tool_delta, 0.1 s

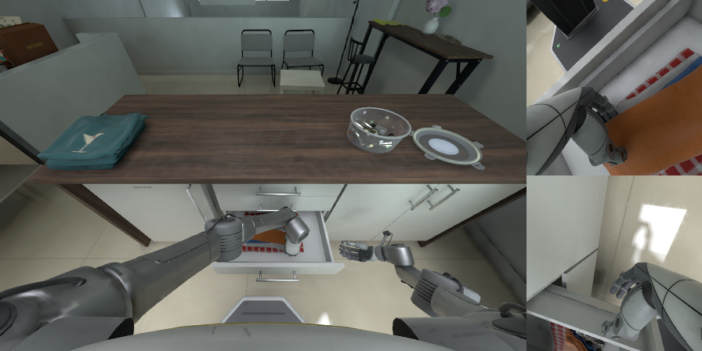R 408 910 320, -91 17 38, 16 99 -7, 52, tips 13 17 134, 25 85 135, 6 85 135, -11 85 131. L 125 900 345, 5 78 63, 6 -63 77, 59, tips 12 -13 134, 24 -89 135, 6 -89 136, -11 -89 131. Base. Head 0 49. Camera 1379, 0 75 66, 100 0 0

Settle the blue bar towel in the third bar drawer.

R500500500500500500499t500499500i500501501 L500504504499500500501t500500500i500500500m500500500r500500500 B500500500 E500500
